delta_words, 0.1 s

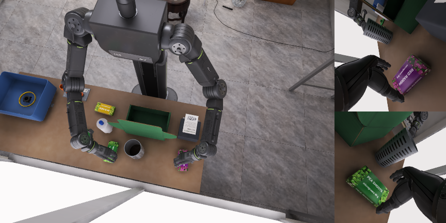R -324 1111 128, -5 98 -21, 98 0 -20, 77, tips 13 -6 104, 18 84 105, 3 84 105, -10 85 102, -24 85 88. L 100 1110 92, -1 94 -34, 100 0 -4, 77, tips 13 6 104, 18 -84 106, 3 -84 105, -10 -85 102, -24 -85 88. Base. Camera 1935, 1 94 33, 100 -1 0

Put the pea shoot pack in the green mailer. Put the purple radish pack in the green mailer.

R down 8 open 1t500500500i500500500m500499500r500500500l500500500 L down 8 open 1t500500500i500499500m500500500r500500500l500500500 B500500500
